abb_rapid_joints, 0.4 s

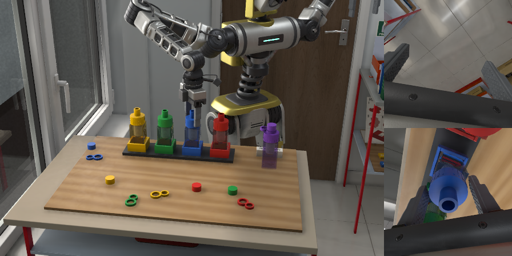R joints 35 121 -50 136 -79 66 -65, 231 -406 147, 0 0 -100, 100 -6 0, 60. L joints 9 138 25 103 -33 105 -151, 277 294 455, 0 0 -100, 0 100 0, 110. Torso joints 475. Base. Camera 1627 -1169 847, -80 43 -42, 48 88 0
T_ROB_R: MoveAbsJ [35.1,121.3,-49.7,135.8,-78.7,65.5,-64.7], vmax, fine, tool0;
T_ROB_R: g_MoveTo 60.2;
T_ROB_L: MoveAbsJ [9.4,137.8,25.5,103.4,-33.1,104.6,-151.3], vmax, fine, tool0;
T_ROB_L: g_MoveTo 110.0;
Set_torso [474.9];
Set_base [0.0,0.0,0.0];

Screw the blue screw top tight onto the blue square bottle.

T_ROB_R: MoveAbsJ [38.4,119.5,-51.4,135.4,-79.5,68.1,-118.6], vmax, fine, tool0;
